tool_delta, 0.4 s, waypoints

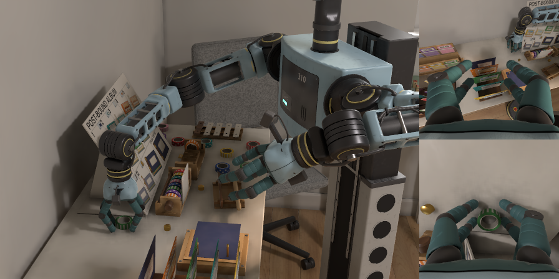R -224 797 1224, 0 100 -1, -100 0 -3, 34, tips 19 -25 131, 19 25 131, -19 29 131, -19 -29 132. L 50 497 916, -79 53 31, 37 0 93, 56, tips 19 36 131, 19 -36 131, -19 -36 131, -19 36 131. Base. Camera 814, 0 42 91, 100 0 0

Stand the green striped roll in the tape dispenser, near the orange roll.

R500500495500500500491t500506500i500496500m500499499r500503499 L500500500500500500501t500500500i500500499m500500500r500500500 B500500500
